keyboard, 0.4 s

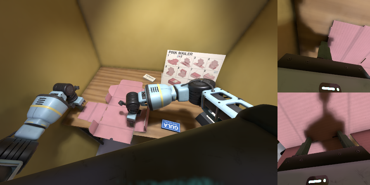R -32 592 268, -1 100 0, 24 0 97, 85. L -417 591 346, -1 100 0, 98 1 -19, 0. Base. Camera 607, 0 76 64, 100 0 0

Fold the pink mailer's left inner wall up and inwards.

L> d19 r41 s4 i7 l1
